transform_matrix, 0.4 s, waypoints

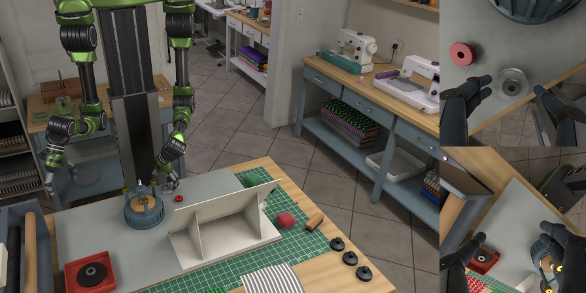R 441 -421 1071, -1 0 -100, -68 73 1, 90, tips 0 -54 146, 12 53 146, -12 53 147. L 391 -1 884, 2 3 -100, -71 -70 -3, 69, tips 0 44 146, 12 -42 147, -12 -43 147. Base. Camera 1696 -336 1971, -76 35 -55, 42 91 0
right matrix: -0.734 -0.679 -0.008 0.441 -0.679 0.734 0.003 -0.421 0.004 0.008 -1.000 1.071; gripper: 0.090; thumb: 0.000 -0.054 0.146; index: 0.012 0.053 0.146; middle: -0.012 0.053 0.147
left matrix: 0.702 -0.712 0.020 0.391 -0.712 -0.702 0.028 -0.001 -0.006 -0.034 -0.999 0.884; gripper: 0.069; thumb: 0.000 0.044 0.146; index: 0.012 -0.042 0.147; middle: -0.012 -0.043 0.147
base: 0.000 0.000 0.000

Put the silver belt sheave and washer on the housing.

right matrix: -0.734 -0.679 -0.009 0.442 -0.679 0.734 0.004 -0.421 0.004 0.009 -1.000 1.071; index: 0.012 0.052 0.146
left matrix: 0.702 -0.711 0.022 0.391 -0.712 -0.702 0.027 -0.001 -0.004 -0.034 -0.999 0.870; gripper: 0.042; thumb: 0.000 0.029 0.146; index: 0.012 -0.028 0.147; middle: -0.012 -0.028 0.147
